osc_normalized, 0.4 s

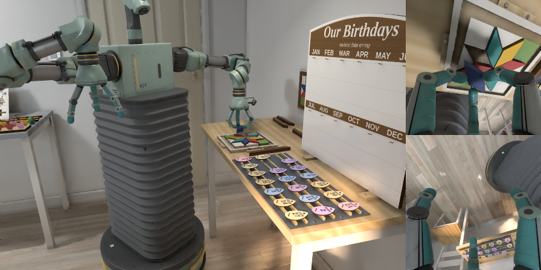R 269 -356 259, 0 0 -100, 0 100 0, 142, tips 0 -82 147, 71 41 147, -71 41 147. L 334 308 61, 7 -10 -99, 97 22 5, 31, tips 0 27 133, 18 -11 133, -19 -11 132. Base. Camera 1120 -794 468, -65 70 -31, 74 67 -4

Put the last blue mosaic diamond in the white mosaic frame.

[0.035, 0.013, -0.005, 0.001, 0.005, 0.000, -1.00, 0.000, 0.000, 0.000, 0.000, 0.000, 0.000, 0.000, 0.000, 0.000, 0.028, 0.010, -0.016, 0.001, 0.005, 0.000, 0.77, 0.000, 0.000, 0.000, 0.000, 0.000, 0.000, 0.000, 0.000, 0.000, -0.031, -0.033, 0.032]
